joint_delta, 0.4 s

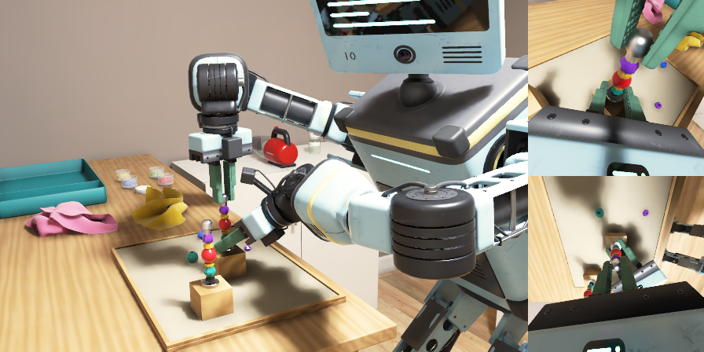R joints 144 27 -94 96 -69 95 -36, 500 -106 166, 0 0 -100, -97 -24 0, 17. L joints 121 19 -95 116 39 -53 66, 500 -105 71, 53 -62 -58, -77 -64 0, 29. Torso joints 340. Base. Camera 835 784 445, -41 -88 -25, -90 43 -3

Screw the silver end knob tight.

R530499461501523474993483 L500500500500500500501491 B500500500
